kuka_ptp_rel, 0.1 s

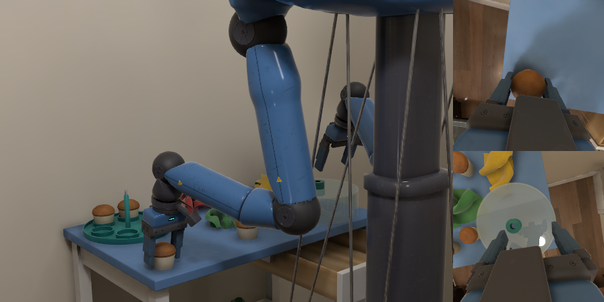R joints 19 -7 136 7 -107 -15, 417 -301 966, 39 0 -92, -1 -100 0, 94. L joints 24 -19 125 4 -96 -18, 340 313 848, 20 2 -98, 8 -100 0, 64. Torso joints 702. Base. Camera -984 1012 1401, 81 -55 -20, -56 -83 -3

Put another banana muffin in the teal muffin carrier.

L: PTP_REL {A1 0.01, A2 0.01, A3 0.06, A4 0.00, A5 -0.05, A6 0.00}
L: GRIP(60.7)
